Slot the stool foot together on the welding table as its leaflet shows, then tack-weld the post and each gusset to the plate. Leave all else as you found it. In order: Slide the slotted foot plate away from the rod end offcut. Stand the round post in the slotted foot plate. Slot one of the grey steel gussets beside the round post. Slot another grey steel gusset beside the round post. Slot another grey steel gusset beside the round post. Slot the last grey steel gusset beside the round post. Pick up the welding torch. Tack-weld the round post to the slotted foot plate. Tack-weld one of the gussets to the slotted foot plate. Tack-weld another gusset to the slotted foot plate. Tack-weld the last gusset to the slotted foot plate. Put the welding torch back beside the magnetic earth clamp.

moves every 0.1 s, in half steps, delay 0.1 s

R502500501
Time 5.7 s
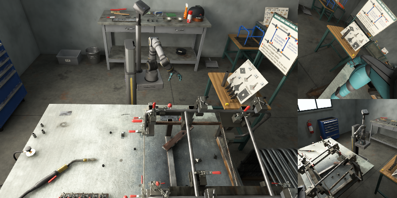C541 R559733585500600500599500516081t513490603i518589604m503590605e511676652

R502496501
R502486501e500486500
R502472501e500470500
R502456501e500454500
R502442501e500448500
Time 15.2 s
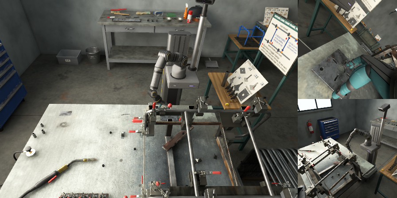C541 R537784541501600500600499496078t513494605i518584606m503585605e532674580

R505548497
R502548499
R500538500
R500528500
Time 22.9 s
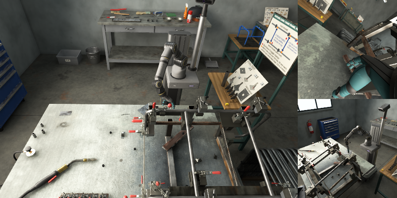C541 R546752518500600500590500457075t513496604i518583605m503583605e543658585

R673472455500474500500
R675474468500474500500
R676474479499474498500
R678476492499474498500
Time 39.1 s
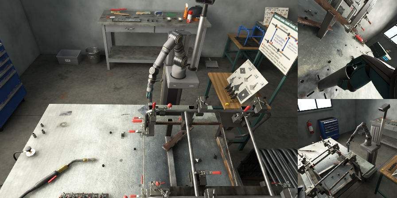C541 R505753549501600500461500408030t514517604i518561605m504559605e553645602

hold
hold
R498504501499502502500
R497510503
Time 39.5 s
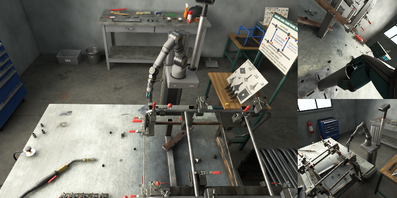C541 R505753550501600500461500408030t514517604i518561605m504559605e553645602

R496514505499500504500
R496514505
hold
R499506502
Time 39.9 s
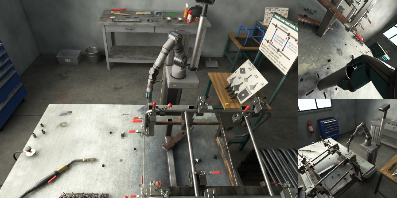C541 R505755550499600499461499408030t514517604i518561605m504559605e552645601

hold
hold
hold
hold
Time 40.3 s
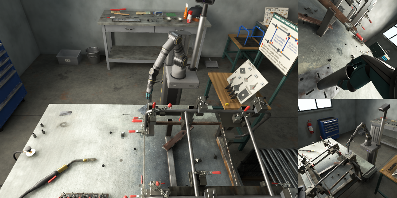C541 R505756551499600499461499408030t514517604i518561605m504559605e552646600

hold
R501500498
hold
R502502499501500502500
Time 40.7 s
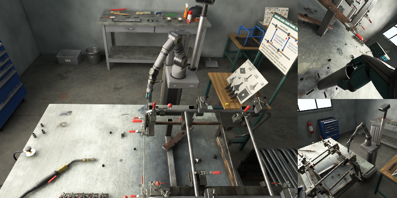C541 R505756551499600499461499408030t514517604i518561605m504559605e552646600

R502504499
R502506501
R500510500
R500512500
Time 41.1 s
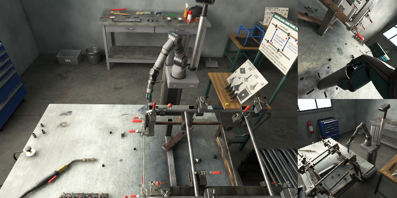C541 R505757551498600500461499408030t514517604i518561605m504559605e551646600

R501512498
R501508498
hold
R500500500
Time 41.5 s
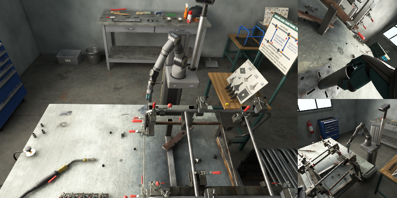C541 R505759550498600500461499408030t514517604i518561605m504559605e550647598

R500500500
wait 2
R500502500t501514497i499490498m500495499
Rt500499500i500499500m500499500
Ri500501500m500501500
Rt500499500i500502500m500502500
Rt500499500i500502500m500503500
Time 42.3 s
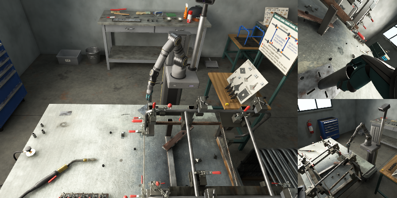C541 R505759551498600500461499408034t513515604i518563606m504560605e550647598

Rt500498500i500503500m500503500
Rt500493500i500508500m500509500
Rt500492500i500509500m500509500
Rt500494500i500506500
Ri500502500
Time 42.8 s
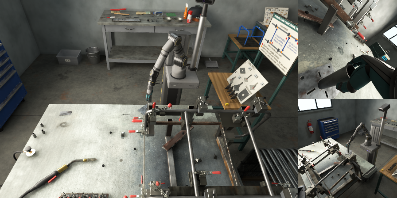C541 R505759551498600500461499408049t513509605i518571606m504569606e550647598

hold
hold
R501498498t499500500
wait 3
R500480500
R500448500
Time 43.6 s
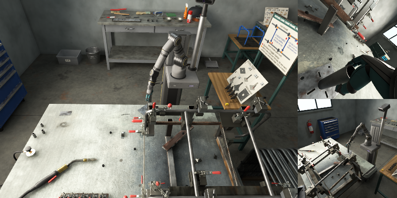C541 R505759550498600500461499408052t512507604i518572606m504571605e551647598

R515416492500494500500
R542396479499480502500
R576400465501462504500
R609418452502444507500
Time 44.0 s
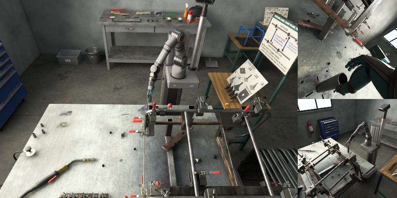C541 R509746549497600499466498406052t512507604i518572606m504571605e557643605

R632440444503432509500
R645454444503426511500
R647460449501424511500
R649466456499424510500
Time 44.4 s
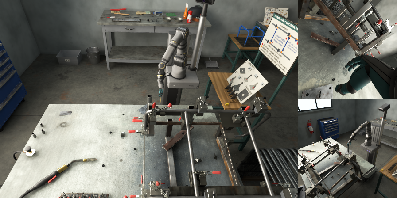C541 R529736540492600498503499400052t512507604i518572606m504571605e566640613

R649470464497424510500
R649476470498424508500
R647480476496424507500
R646484480496424507500
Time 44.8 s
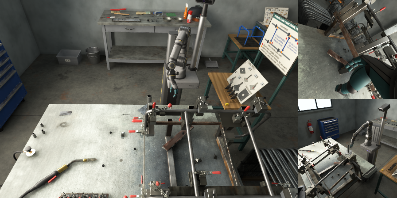C541 R554731534487599493544499410052t512507604i518572606m504571605e571639617

R646488486494424506500
R647492491492424506500
R647496497492424506500
R647502503490424505500
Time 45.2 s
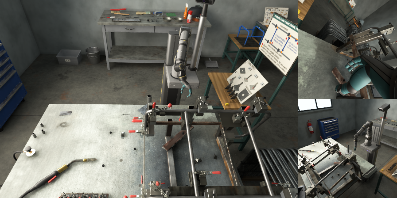C541 R581729531488598483581500441052t512507604i518572606m504571605e572639616

R648506510491424503500
R646510515489424501500
R648514522489424501500
R649520527489424501500
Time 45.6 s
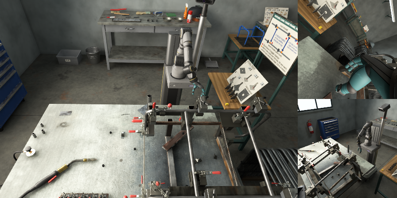C541 R605730533495596474598500481052t512507604i518572606m504571605e573640611

R650524536490424499500
R650528542490424497500
R650532550490426497500
R648536556489426495500
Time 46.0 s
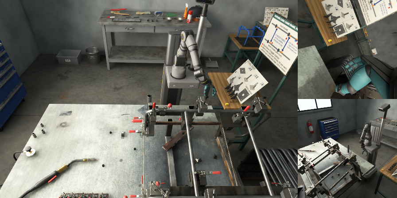C541 R628734538506595469598500519052t512507604i518572606m504571605e575641604

R648540562489426495500
R646544570492426493500
R644546577492428493500
R639550584492430491500
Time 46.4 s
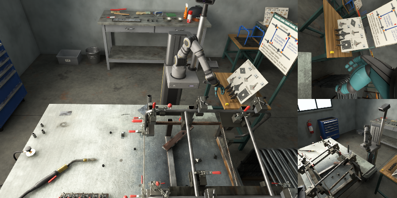C541 R653741548521593470582500557052t512507604i518572606m504571605e580646592

R634552589492432491500
R628554594494434492500
R624556601495436490500
R618558605497436491500e597578477
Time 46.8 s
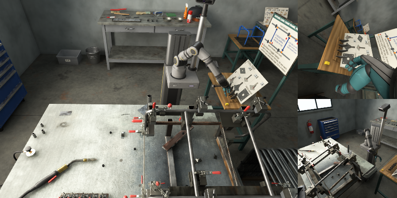C541 R678751565537590479550500587052t512507604i518572606m504571605e595659579

R613560610497438491500
R609560615497440491500
R603562613499444491500
R597566607499448491500
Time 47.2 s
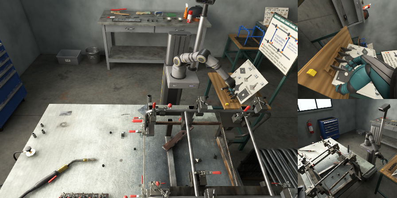C541 R695759581546588490521500598052t512507604i518572606m504571605e608669578

R581562585498460493500
R558552555499474496500
R535536528
R516522509
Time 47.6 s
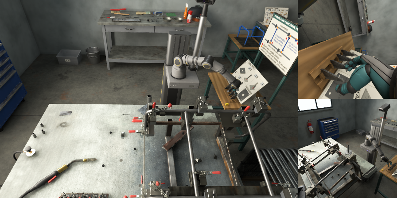C541 R708769595549587501499500600052t512507604i518572606m504571605e622685582

R506510502
hold
hold
hold
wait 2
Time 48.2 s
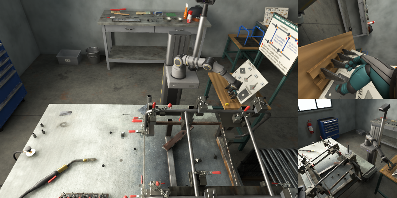C541 R710771596550587501498500600052t512507604i518572606m504571605e624689583

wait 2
R502506499t500506500i500495500m499494500
R508516500500498500500t500511500i500490500m499489500
R511530504500496500500t500512500i500489500m500488500
R513540504t500511500i500488500m500487500
R510546503t500510500i500494500m500494500
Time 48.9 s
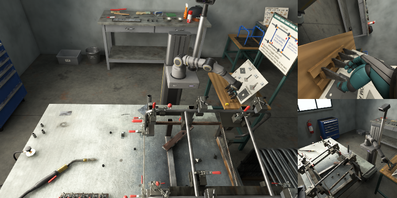C541 R712774596550587502497500600032t512517605i518562606m503561606e626694584

R506546502499498498500t500503500i500493500m500495500
R500538500t500504500
R499526498t500501499i500496499m500498499
R498514499500500500500t501508498i499494498m500496499
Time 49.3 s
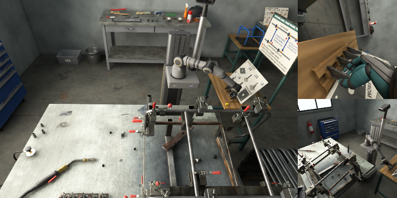C541 R713781596550587502496500600020t512522605i518555606m503555606e627699585

R498506499t500501500i500499500m500499500
Rt500505499i500497499m500498499
Rt501508498i500495499m500497499
Rt500499500i500502500m500501500
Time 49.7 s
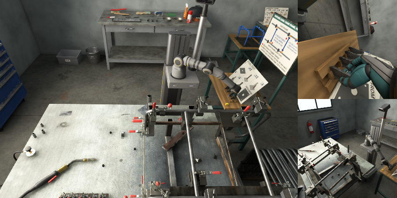C541 R713783596550587502496500600012t513527604i518551605m503552605e627701585

Rt500496501
Rt500504501i500495499m500494498
Rt500505500i500495499m500493498
Rt500507500
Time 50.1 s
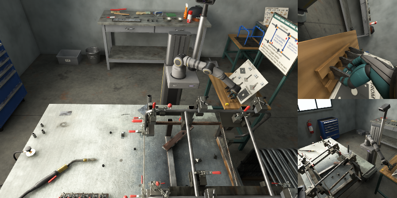C541 R713783596550587502496500600008t513529604i518549604m503550604e627701585

Rt501508499i500495499m500494498
Rt500509498m501494497
Rt500511497m501493497
Rt500514495i499494498m501493496
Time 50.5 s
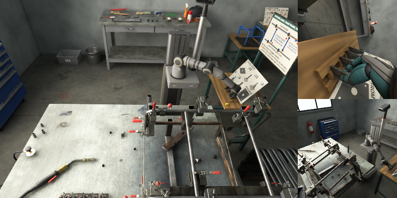C541 R713783596550587502496500600001t513532605i518546604m504545603e627701585

Ri499493497
Ri499492496m500492495
hold
hold
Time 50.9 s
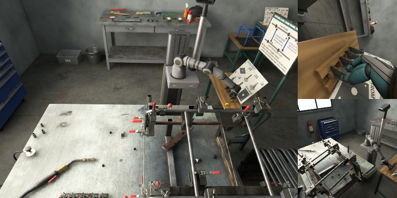C541 R713783596550587502496500600000t513532605i518545604m504545602e627701585

R498492499
R496484499
R488470498
R472458496500502500500
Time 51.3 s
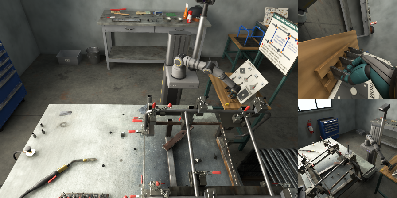C541 R713782596550587502496500600000t513532605i518545603m504545602e627700585

R438450477495514494500
R407450455490530491500e416378447
R398458431485548487500e392386438
R402470416481560486500e378420433
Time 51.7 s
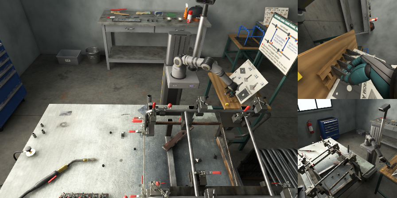C541 R703774592553585494506503600000t513532605i518545603m504544602e620687579

R411480408479566485500e369458429
R414482405479570485500e365488429
R415480403479570485500e366504438
R415480401480572483500e371514450
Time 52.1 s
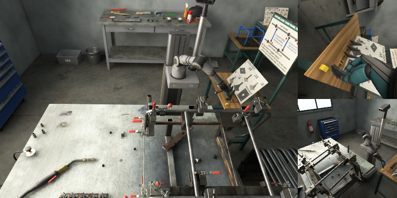C541 R688771576552578465543512589000t513532605i518545603m504544602e599677568

R409480401482572482500e378520463
R407482400482574482500e383528471
R400482403484574483500e391534479
R396484403486574483500e399532488
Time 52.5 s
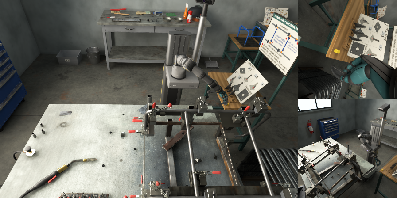C541 R673768559538569438576514563000t513532605i518545603m504544602e579680561

R387486405486574485500e407530497
R382488407488574486500
R376490412488576486500
R373490417490576486500e430524510
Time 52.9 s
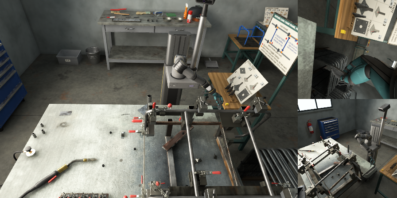C541 R654766543514562422596510525000t513532605i518545603m504544602e562685559

R367492422491576487500e433524513
R363494427491576487500e437522514
R359496434493576488500e442520518
R355496441495576488500e441518522
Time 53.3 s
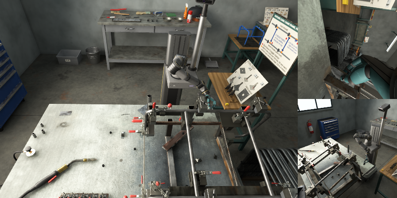C541 R632764530485558420598502483000t513532605i518545603m504544602e551688562

R353496449497576489500e442516524
R351498454498578487500e446514525
R350500463498578487500e450514527
R351500469500576487500e446514532
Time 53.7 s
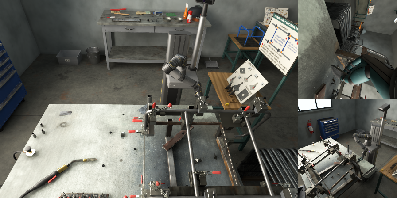C541 R607763522457559432582495443000t513532605i518545603m504544602e541691566

R350500477502576486500e450512535
R352502484503576484500e447510538
R354502491503576484500e448510541
R356502498503576484500e449512543
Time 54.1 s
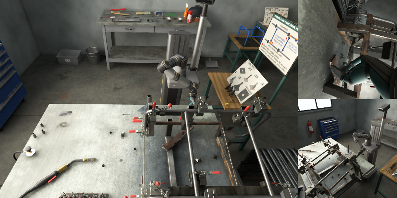C541 R582764519437564455550489414000t513532605i518545603m504544602e531693571

R359504503505576483500e450518547
R361506510506576481500e454516549
R366506515506574479500e457516552
R370506521506574479500e459514552
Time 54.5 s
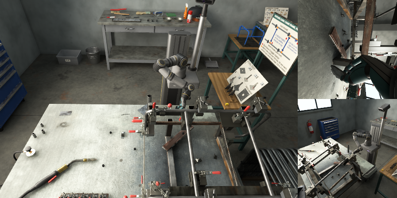C541 R556765522432573490503489401000t513532605i518545603m504544602e521696582

R375506525507572477500e460516557
R381506526508572475500e465516554
R386508530508572475500e467520555
R389510533508570475500e472522552
